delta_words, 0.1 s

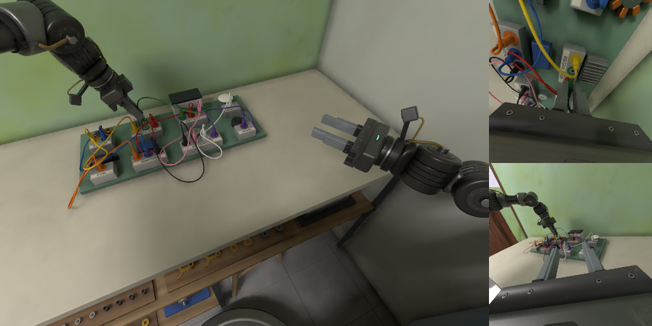R 172 335 385, -82 0 57, 57 0 82, 44. L -318 432 553, 31 94 14, -41 -1 91, 10. Base. Camera 535, 0 77 64, 100 0 0

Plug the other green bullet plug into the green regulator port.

R right 0 L down 2 close 10 B500500500
